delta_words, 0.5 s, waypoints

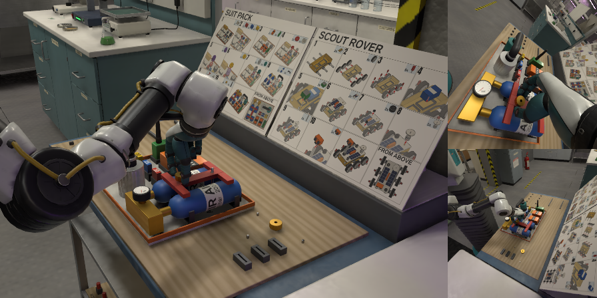R -89 457 876, 0 100 0, -40 0 92, 30, tips 15 24 124, 24 69 125, 6 70 125, -10 40 66, -21 39 60. Base. Camera 535, 0 42 91, 100 0 0

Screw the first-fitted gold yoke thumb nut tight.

R near 1 cw 1 close 12t500507500i500493500m500493500r500500500l500500499 B500500500
